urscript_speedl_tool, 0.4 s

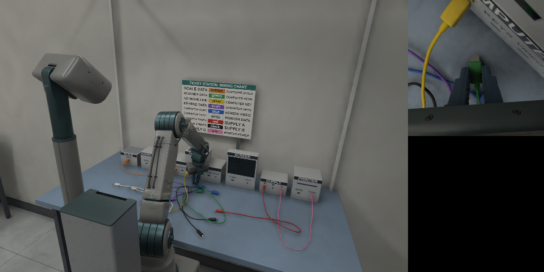R -26 677 1182, -10 98 19, 89 0 45, 16. Base. Camera 701, 1 33 94, 100 -3 0

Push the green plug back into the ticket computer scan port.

speedl(in_tool([0.010, 0.000, -0.062, -0.01, 0.02, 0.04]), a=5)
rq_move(255)
set_base([0.000, 0.000, 0.000])
